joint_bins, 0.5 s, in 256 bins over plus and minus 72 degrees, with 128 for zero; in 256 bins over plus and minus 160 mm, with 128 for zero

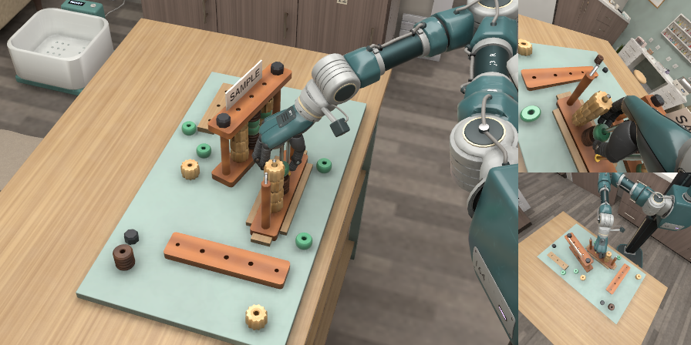R joints 77 120 -87 131 78 -43 17, 327 -417 105, 0 -1 -100, 100 0 0, 28, tips 15 22 125, 24 64 126, 6 65 125, -10 43 56, -22 42 50. Torso joints 627. Base. Camera 553 494 1064, -14 -68 -72, -98 20 0

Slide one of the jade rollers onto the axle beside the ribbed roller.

128 128 128 128 128 128 128 113 128 124 128 128 137 128 128 135 128 128 127 131 128 127 130 128 128 128 128
